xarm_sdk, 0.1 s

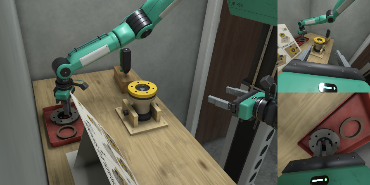R 596 -506 43, 0 -1 -100, 69 72 0, 14. L 301 28 292, -1 -99 -17, -100 0 0, 85. Base. Camera 954 380 710, -56 -65 -52, -77 63 4
right.set_servo_cartesian([595.8, -505.8, 42.9, -179.8, 0.3, 136.3])
right.set_gripper_position(108)
left.set_servo_cartesian([300.8, 27.6, 291.9, 179.0, -80.3, -89.3])
left.set_gripper_position(657)
base.move(0.0, 0.0, 0.0)

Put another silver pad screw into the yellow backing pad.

right.set_servo_cartesian([595.6, -505.7, 32.9, -179.8, 0.3, 136.3])
left.set_servo_cartesian([300.6, 27.6, 292.0, 179.0, -80.2, -89.2])
base.move(0.0, 0.1, 0.0)
